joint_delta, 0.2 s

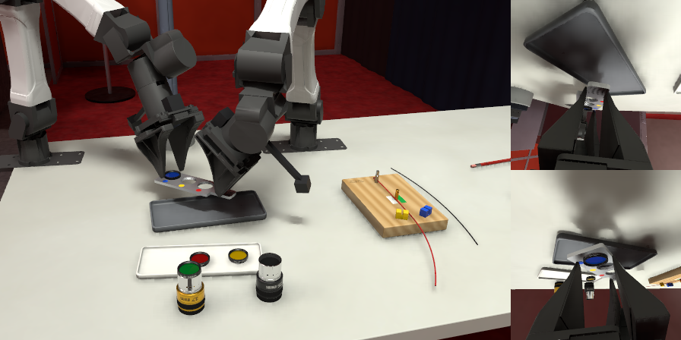R joints 58 3 118 29 102 17, 273 -6 63, 44 31 -84, -61 79 -3, 41. L joints 25 24 93 71 52 -105, 349 87 54, -36 -52 -77, 81 -59 2, 23. Camera 1130 14 472, -89 14 -44, 16 99 1

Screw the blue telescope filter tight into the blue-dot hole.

R455486515481345251500 L500500500500500500490
